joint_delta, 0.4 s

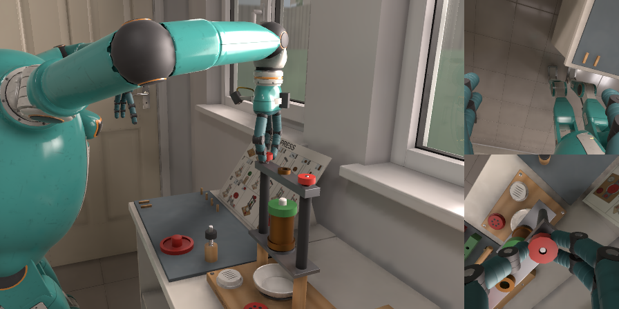R joints 84 100 -66 97 -75 94 166, 411 -475 306, -1 0 -100, 85 53 -1, 21, tips 0 -20 145, 12 18 146, -12 18 146. L joints 87 80 -57 127 -75 95 -22, 357 234 288, 0 0 -100, 0 -100 0, 126, tips 0 75 145, 12 -74 147, -12 -74 147. Torso joints 472. Base. Camera -101 -1084 521, 55 79 -27, 82 -57 1

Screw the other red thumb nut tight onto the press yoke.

R496499503496499503435505t500497500i500503500m500503500 L500499500500500500501500 B500500500
